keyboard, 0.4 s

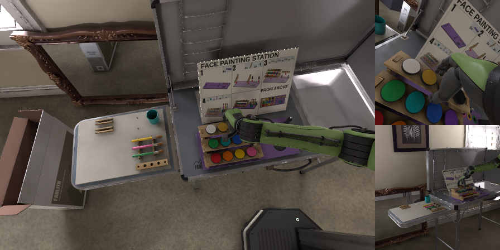R 158 800 350, 0 100 0, -18 0 98, 63, tips 15 7 124, 23 86 125, 6 86 125, -10 42 59. Base. Camera 1691, -2 91 41, 100 2 0

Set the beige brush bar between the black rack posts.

> r2 ring 0 -1 4
